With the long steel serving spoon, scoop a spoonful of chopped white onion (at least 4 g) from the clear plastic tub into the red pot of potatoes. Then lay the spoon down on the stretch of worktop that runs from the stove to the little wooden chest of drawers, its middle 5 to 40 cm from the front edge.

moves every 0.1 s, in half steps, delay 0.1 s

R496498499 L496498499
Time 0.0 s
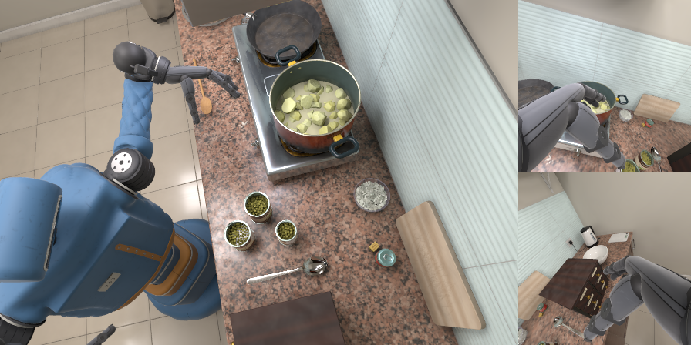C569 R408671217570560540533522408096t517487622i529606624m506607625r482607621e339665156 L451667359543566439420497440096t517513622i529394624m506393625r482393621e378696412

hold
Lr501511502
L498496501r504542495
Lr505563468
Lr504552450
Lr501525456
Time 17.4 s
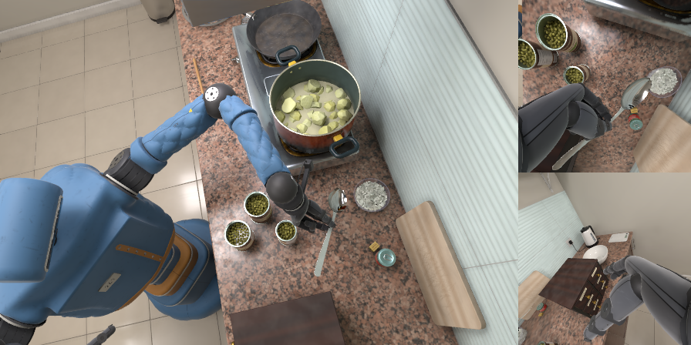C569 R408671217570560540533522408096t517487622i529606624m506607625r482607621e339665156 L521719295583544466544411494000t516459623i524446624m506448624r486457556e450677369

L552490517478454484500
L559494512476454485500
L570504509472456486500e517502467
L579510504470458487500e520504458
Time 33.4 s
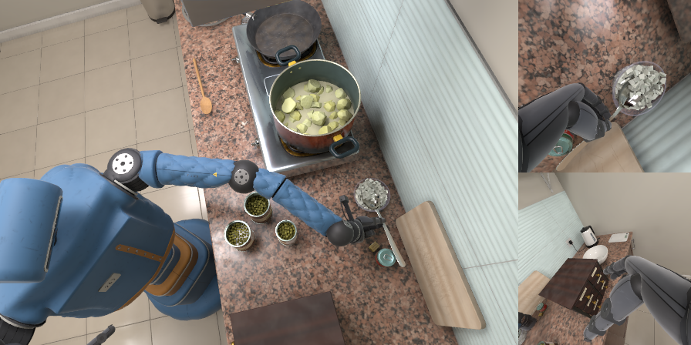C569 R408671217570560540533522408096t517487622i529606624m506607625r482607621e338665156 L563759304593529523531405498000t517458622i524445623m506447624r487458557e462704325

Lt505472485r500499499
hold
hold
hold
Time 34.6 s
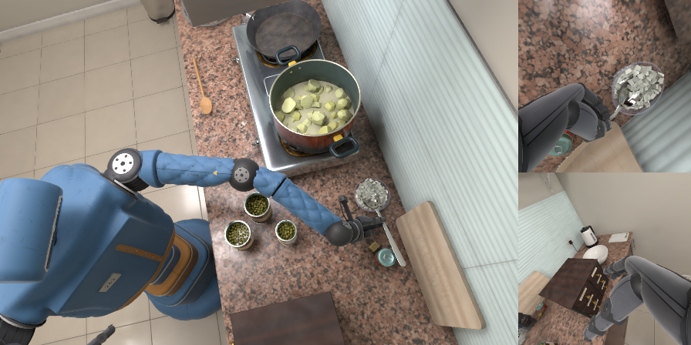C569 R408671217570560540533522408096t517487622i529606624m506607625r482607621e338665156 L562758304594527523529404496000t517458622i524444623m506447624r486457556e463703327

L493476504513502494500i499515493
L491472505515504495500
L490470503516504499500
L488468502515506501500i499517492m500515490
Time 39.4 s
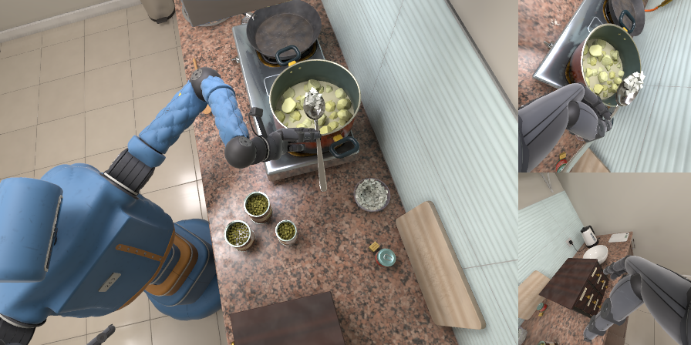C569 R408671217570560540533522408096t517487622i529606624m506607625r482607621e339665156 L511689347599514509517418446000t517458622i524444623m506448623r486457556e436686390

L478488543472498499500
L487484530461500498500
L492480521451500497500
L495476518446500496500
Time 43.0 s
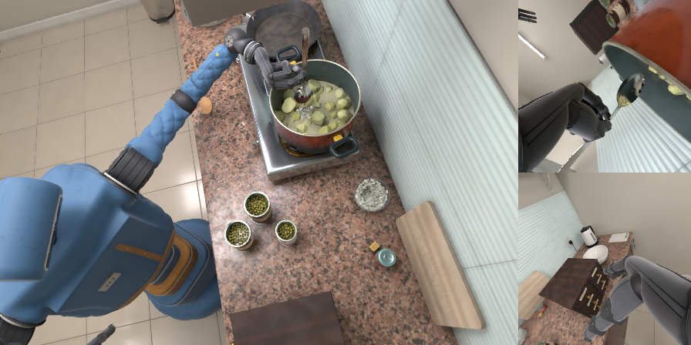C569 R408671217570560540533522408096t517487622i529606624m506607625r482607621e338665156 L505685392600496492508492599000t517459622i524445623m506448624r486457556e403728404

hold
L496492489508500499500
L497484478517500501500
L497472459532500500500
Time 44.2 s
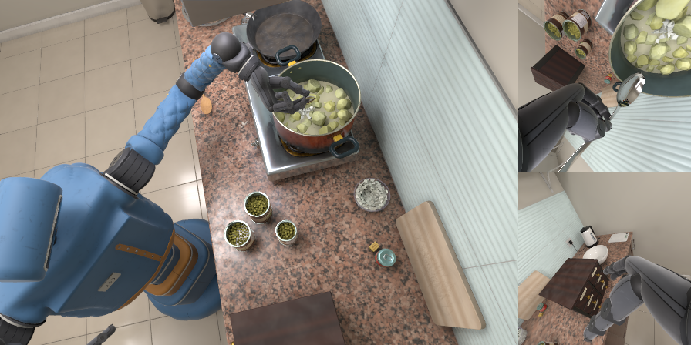C569 R408671217570560540533522408096t517487622i529606624m506607625r482607621e338665156 L506672363599505486512424563000t517459622i524445623m506448624r486457556e418705404

L470516407544542505500
L469522405540546506500
L470526402538546507500
L471536404538544507500
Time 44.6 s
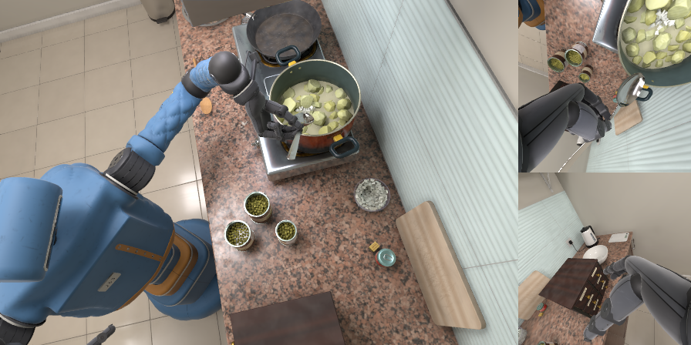C569 R408671217570560540533522408096t517487622i529606624m506607625r482607621e338665156 L500676342591516461528408528000t517459622i524445623m506448624r486457556e426697399

L472546406538544507500
L472558408536542507500
L475568409534540508500
L475572409534538508500e539474458
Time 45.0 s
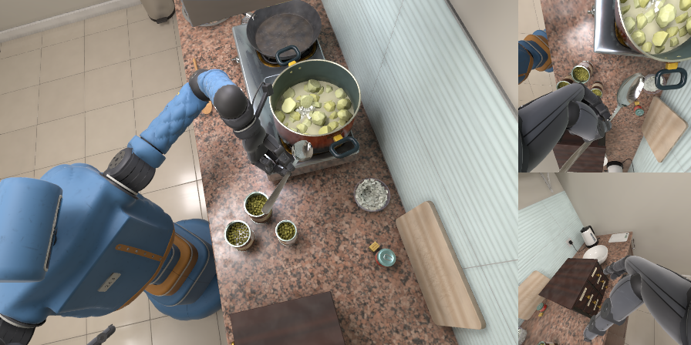C569 R408671217570560540533522408096t517487622i529606624m506607625r482607621e338665156 L494687320573535441537408490000t517459622i524445623m506448624r486457556e434691393

L474570407533538506500
L474570407533538504500
L475574409535538505500
L475574409535538503500
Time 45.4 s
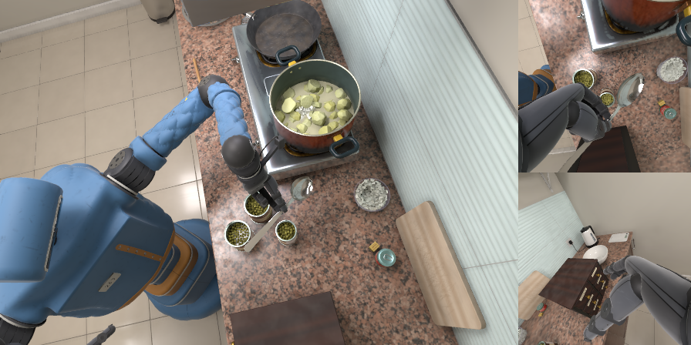C569 R408671217570560540533522408096t517487622i529606624m506607625r482607621e339665156 L489705300552555434534416457000t517459622i524445623m506448624r486457556e444686381

L475576409535538503500
L475576409536538501500e547484392
L475576411534536500500e539486388
L477576421530532501500
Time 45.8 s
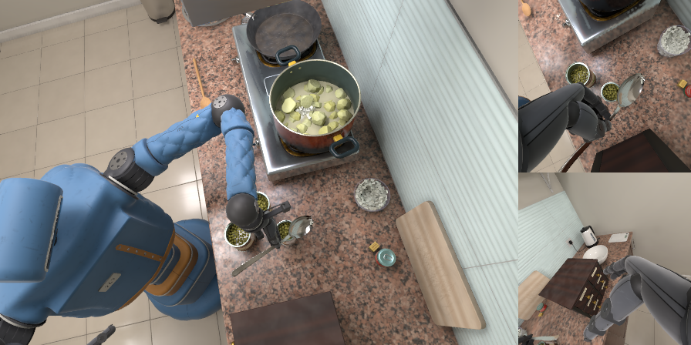C569 R408671217570560540533522408096t517487622i529606624m506607625r482607621e339665156 L484723280531574440519433428000t517459622i524445623m506448624r486457556e455682361

L479580435525526500500
L486582458516518499500
L493582479508510499500
L496584495
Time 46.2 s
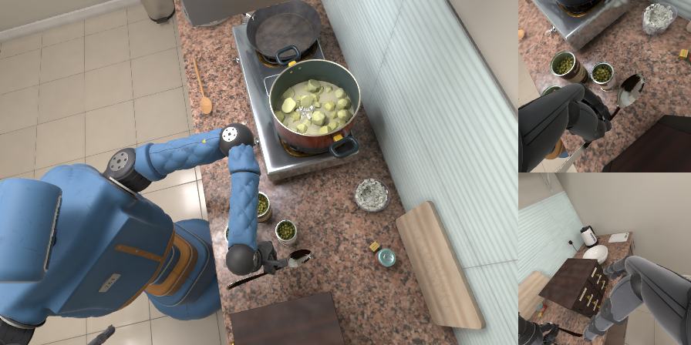C569 R408671217570560540533522408096t517487622i529606624m506607625r482607621e338665156 L480742265520584450503449414000t517459622i524445623m506448624r486457556e461685342

L496582501
L497570503
L498554501
L498536501
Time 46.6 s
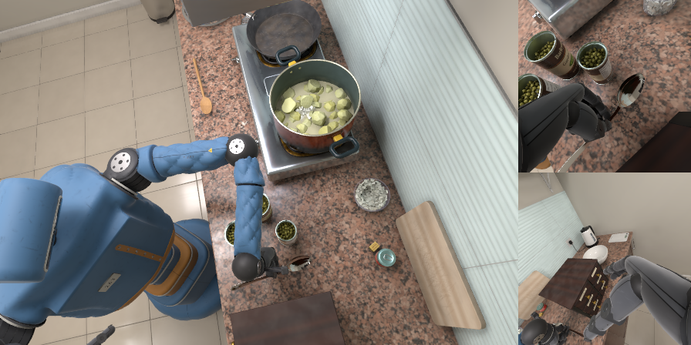C569 R408671217570560540533522408096t517487622i529606624m506607625r482607621e338665156 L479760265518585451502450414000t517459622i524445623m506448624r486457556e462693339

L499522503
L499510503
L498504501
L498500501
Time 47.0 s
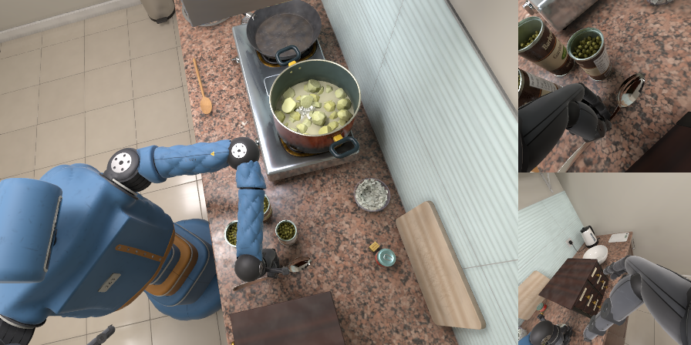C569 R408671217570560540533522408096t517487622i529606624m506607625r482607621e338665156 L479766265519585451502450414000t517459622i524445623m506448624r486457556e462696339

hold
hold
hold
hold
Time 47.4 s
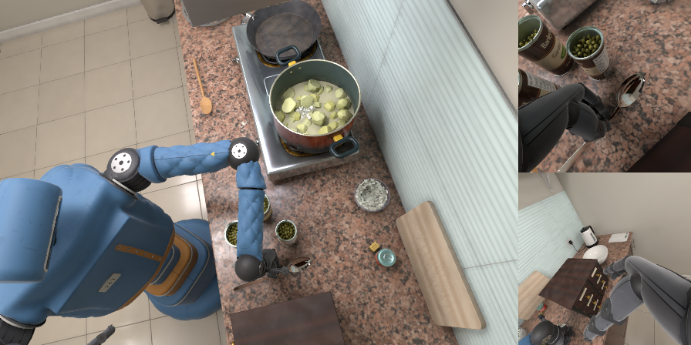C569 R408671217570560540533522408096t517487622i529606624m506607625r482607621e338665156 L479767264519585451502450414000t517459622i524445623m506448624r486457556e462696339

L499498503
L499498504
Le500492494
hold
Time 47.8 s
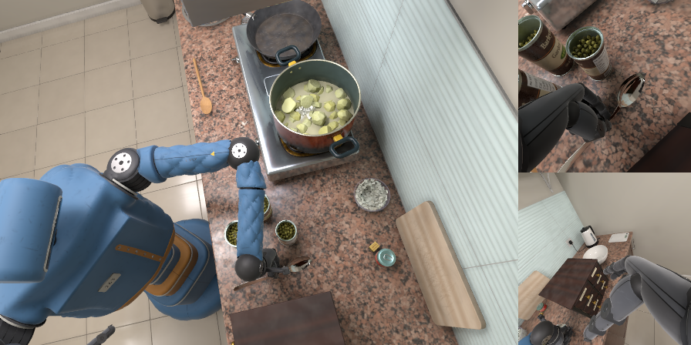C569 R408671217570560540533522408096t517487622i529606624m506607625r482607621e338665156 L480767265519585451502450414000t517459622i524445623m506448624r486457556e462696339

hold
Lt503479491i499514494m500511494
L498496501t501493497i500505498m500504498
Lt500501500i500499500m500499500
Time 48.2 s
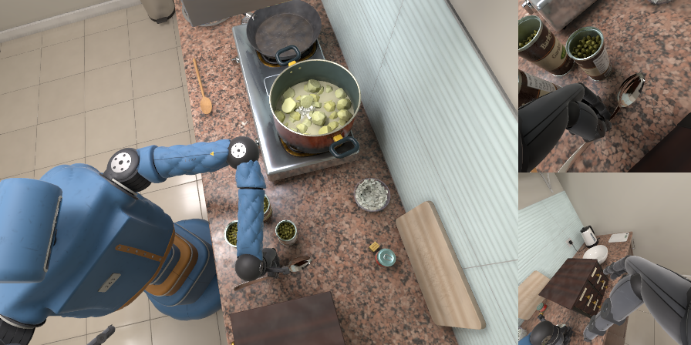C569 R408671217570560540533522408096t517487622i529606624m506607625r482607621e338665156 L480767265519585451502450414000t517459622i524445623m506448624r486457556e462695339

Li500499500
L498496501t500501500i500498500m500498500
Lt500502500i500498500m500498500
Lt500506500i501494500m500493500r500501502
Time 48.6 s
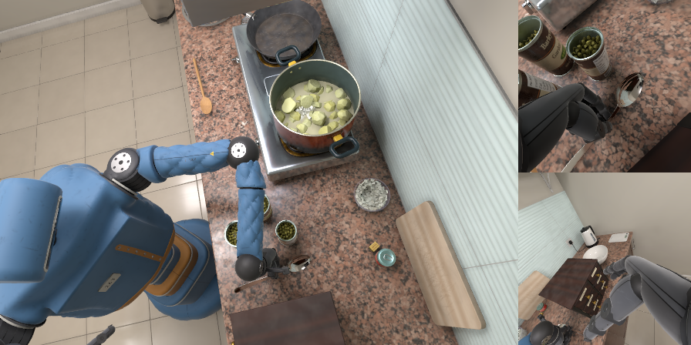C569 R408671217570560540533522408096t517487622i529606624m506607625r482607621e338665156 L480767265519585451502450414001t517461622i525442624m506446624r486457556e462695339

Lt499515501i501486500m500486500r500501505
Lt500519501i502480500m500482500r500501506
Lt500514501i501487501m500486500r500501505
Li500496501r500501505
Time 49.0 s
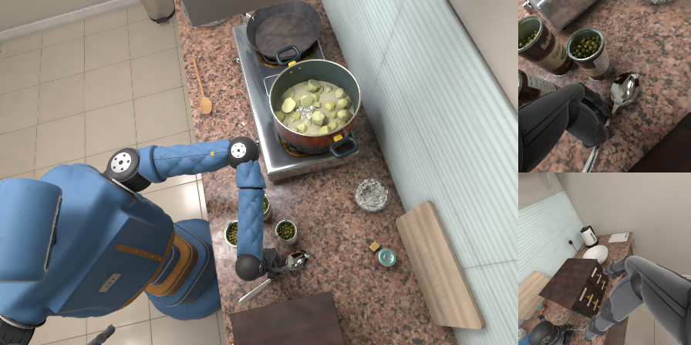C569 R408671217570560540533522408096t517487622i529606624m506607625r482607621e338665156 L480766265519585451502450414026t517474623i526429624m506433624r487458560e462695339

Lt500503500r500501504
Lr500501503
L498496501i500501500
L498494501r500500501
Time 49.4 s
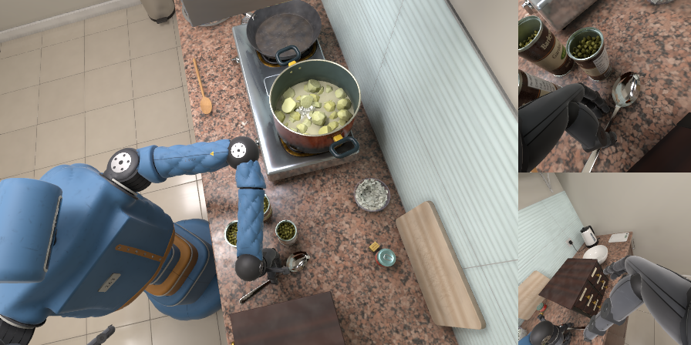C569 R408671217570560540533522408096t517487622i529606624m506607625r482607621e338665156 L480766265519585451502450414039t517481623i526424625m506426624r487459566e462695339

L498492501r500500501
L499492503t500503501i500497500m500497501
L499492503t500509501i501492500m500491501
L497492503t500510500i501491500m500490500
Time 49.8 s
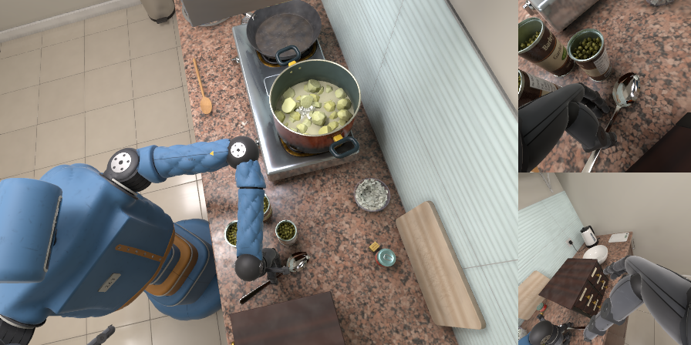C569 R408671217570560540533522408096t517487622i529606624m506607625r482607621e338665156 L480766265519585451502450414041t517482623i526424625m506425624r487460567e462695339

L497492505
L498490507t500500499i500500499m500500499
L498484507t500504500i500496500m500497500
L497478505m500496500
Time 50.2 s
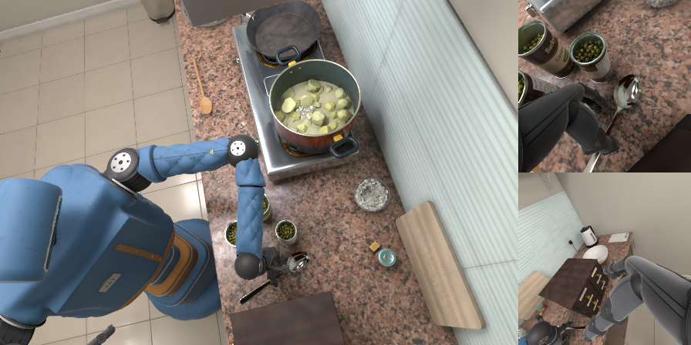C569 R408671217570560540533522408096t517487622i529606624m506607625r482607621e338665156 L480764266519585451502450414058t517491623i527416625m506416624r487460567e462694340

L497466503
L499452503
L499440503
L498428507
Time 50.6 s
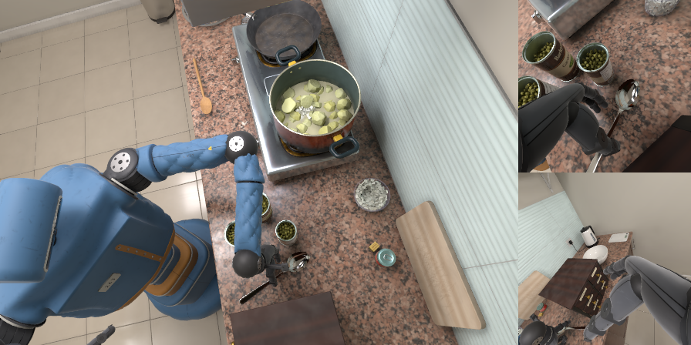C569 R408671217570560540533522408096t517487622i529606624m506607625r482607621e338665156 L480757266519585451502450414065t517494624i527412625m506412624r487460567e462691341

L498414513
L497404518t500503500i500497500m500497500
L496398520t500507500i501493500m500493500
L497398524
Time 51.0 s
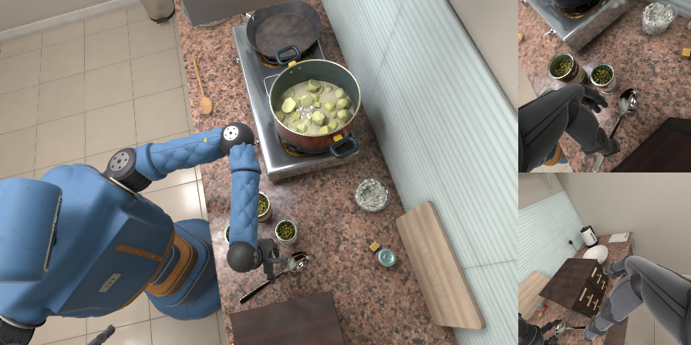C569 R408671217570560540533522408096t517487622i529606624m506607625r482607621e338665156 L480739269519585451502449414067t517495624i527412625m506411624r487460567e460684345

L498400526e486458515
L498404526e485460513
L498426520e485460507
L498452513e487466504
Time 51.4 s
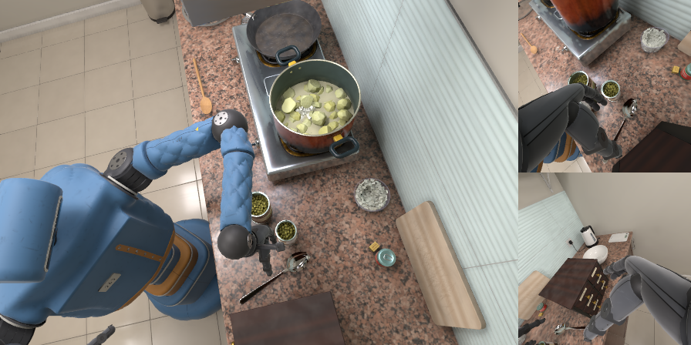C569 R408671217570560540533522408096t517487622i529606624m506607625r482607621e338665156 L479718274519585451502449414079t517501624i528406625m506405624r487460567e457676349

L498474507e492478501
Le499494496
hold
hold
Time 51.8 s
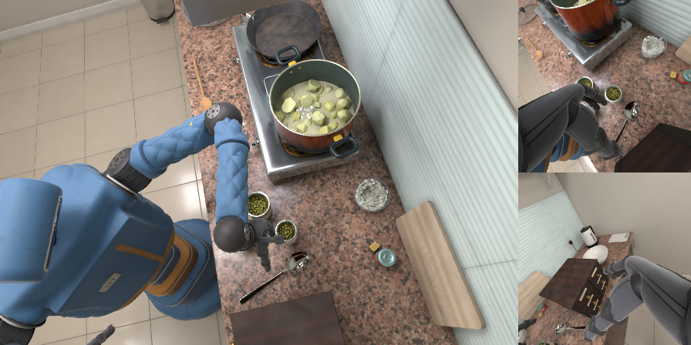C569 R408671217570560540533522408096t517487622i529606624m506607625r482607621e338665156 L479711276519585451502450414079t517501624i528405625m506405624r487460567e455671350

hold
hold
hold
hold
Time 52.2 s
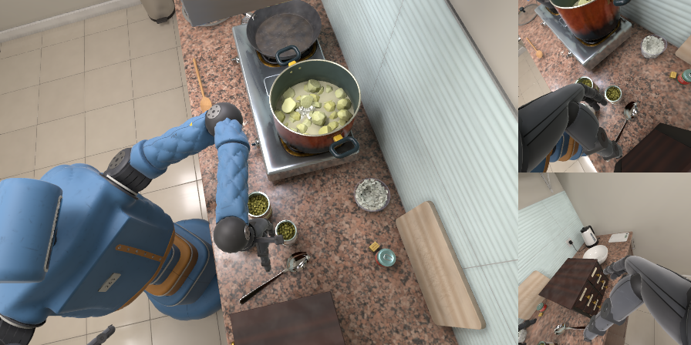C569 R408671217570560540533522408096t517487622i529606624m506607625r482607621e338665156 L479712276519585451502450414079t517501624i528405625m506405624r487460567e455671350

hold
hold
hold
hold
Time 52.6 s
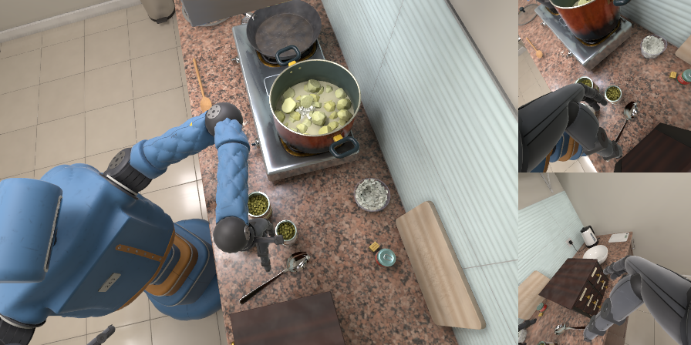C569 R408671217570560540533522408096t517487622i529606624m506607625r482607621e338665156 L479712276519585451502450414079t517501624i528405625m506405624r487460567e455671350

hold
hold
hold
hold
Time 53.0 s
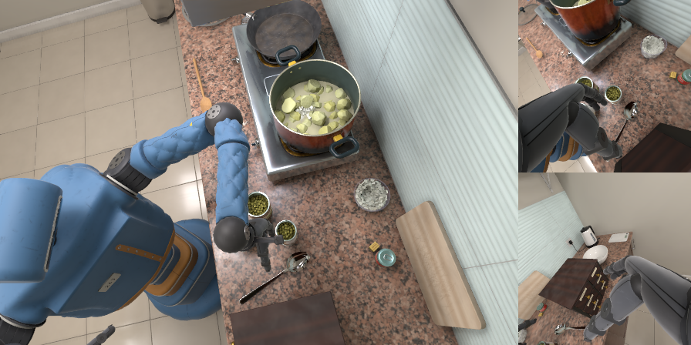C569 R408671217570560540533522408096t517487622i529606624m506607625r482607621e338665156 L479712276519585451502450414079t517501624i528405625m506405624r487460567e455671350

hold
hold
hold
hold
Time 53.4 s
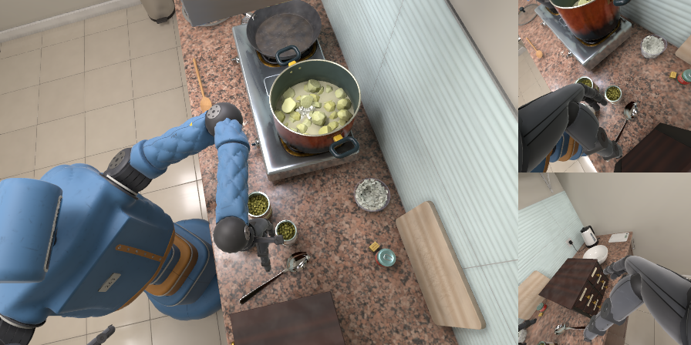C569 R408671217570560540533522408096t517487622i529606624m506607625r482607621e338665156 L479712276519585451502450414079t517501624i528405625m506405624r487460567e455671350

done
